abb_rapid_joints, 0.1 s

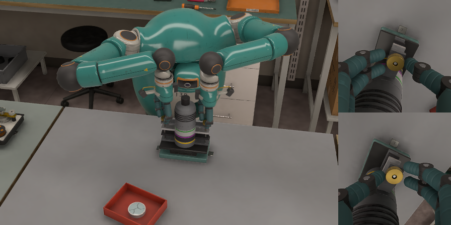R joints 95 69 -55 124 110 -101 -103, 352 -170 146, -7 0 -100, -100 -4 7, 24, tips 0 -21 144, 12 20 145, -12 20 146. L joints 118 33 -77 89 -69 91 71, 416 -41 146, -8 0 -100, 98 -16 -8, 25, tips 0 21 145, 12 -20 146, -12 -20 146. Torso joints 460. Base. Camera 1516 -469 1051, -78 21 -59, 27 96 -2
T_ROB_R: MoveAbsJ [95.0,68.5,-54.9,124.0,109.9,-100.6,-102.6], vmax, fine, tool0;
T_ROB_R: g_MoveTo 24.3;
T_ROB_R: Set_thumb [0.0,-21.5,144.5];
T_ROB_R: Set_index [11.5,19.7,145.5];
T_ROB_R: Set_middle [-11.5,20.1,145.7];
T_ROB_L: MoveAbsJ [117.5,33.3,-77.3,88.7,-68.8,90.8,71.4], vmax, fine, tool0;
T_ROB_L: g_MoveTo 24.7;
T_ROB_L: Set_thumb [0.0,21.5,144.5];
T_ROB_L: Set_index [11.5,-20.3,145.8];
T_ROB_L: Set_middle [-11.5,-20.3,146.3];
Set_torso [460.0];
Set_base [0.0,0.0,0.0];

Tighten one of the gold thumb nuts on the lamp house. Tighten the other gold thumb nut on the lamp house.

T_ROB_R: MoveAbsJ [95.1,68.5,-54.9,124.0,109.9,-100.6,-102.4], vmax, fine, tool0;
T_ROB_R: g_MoveTo 9.5;
T_ROB_R: Set_thumb [0.0,-15.3,145.0];
T_ROB_R: Set_index [11.5,14.5,146.0];
T_ROB_R: Set_middle [-11.5,14.1,146.3];
T_ROB_L: MoveAbsJ [117.6,33.2,-77.3,88.6,-68.8,90.8,71.3], vmax, fine, tool0;
T_ROB_L: g_MoveTo 9.6;
T_ROB_L: Set_thumb [0.0,15.4,144.6];
T_ROB_L: Set_index [11.5,-14.1,146.5];
T_ROB_L: Set_middle [-11.5,-13.5,146.4];
Set_base [0.1,-0.1,0.0];
